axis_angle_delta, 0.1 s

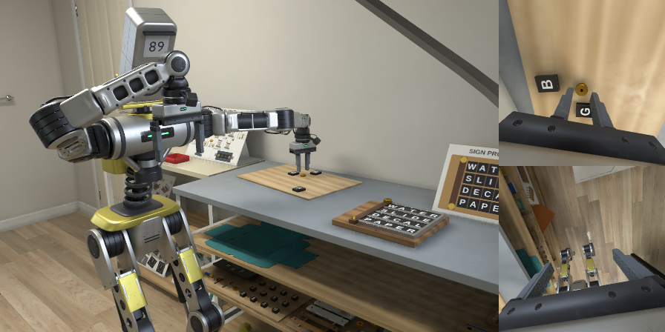R 386 -120 307, 0 0 -100, 0 -100 0, 110. L 97 739 45, 0 0 -100, -35 -94 0, 32. Base. Camera 1221 -723 519, -69 69 -24, 71 70 -4

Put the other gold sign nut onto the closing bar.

right position: 0.0 0.0 0.0
left position: 0.0 0.0 -0.2
base: 0.0 0.0 0.0
